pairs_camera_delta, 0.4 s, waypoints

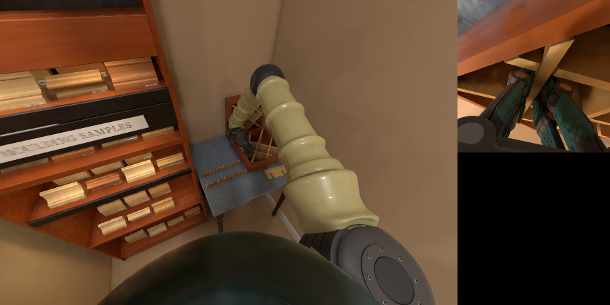R 151 -15 1102, 54 70 46, 35 -69 64, 10. Base. Head -25 46. Camera 1689, 0 -69 -72

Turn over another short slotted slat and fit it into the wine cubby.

position x=+0 y=+0 z=-1 grip=+12 | base forward=+0 left=+0 turn_left=+0.0
